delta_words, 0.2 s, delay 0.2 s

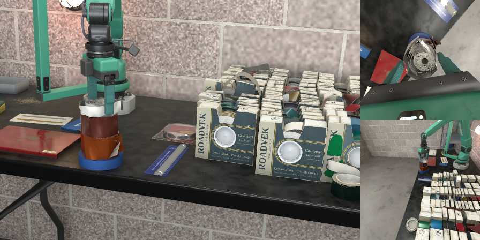R -184 360 1227, 0 100 0, 54 0 -84, 87. Camera 512, 1 31 95, 100 -3 0

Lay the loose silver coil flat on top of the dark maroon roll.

R up 11 open 4
